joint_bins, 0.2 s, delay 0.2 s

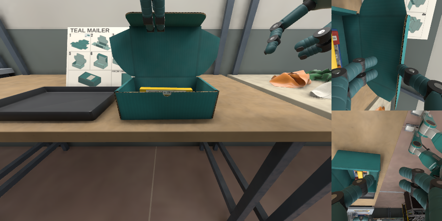R joints 66 82 -25 105 -59 89 28, 444 -244 972, -12 55 -82, -97 -23 -1, 40, tips 0 -29 146, 12 28 146, -12 28 147. L joints 130 48 -87 129 -131 94 112, 521 22 1038, 85 -1 -52, 52 0 85, 31, tips 0 25 145, 12 -23 147, -12 -22 146. Torso joints 407. Base. Head 0 28. Camera 190 0 963, 88 0 -47, 0 -100 0

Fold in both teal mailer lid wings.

144 123 125 135 108 137 111 82 128 128 128 128 128 128 128 128 128 126 156 135 131 154 107 69 66 128 128 128 128 128 128 128 127 128 128 128 128 128 128 128
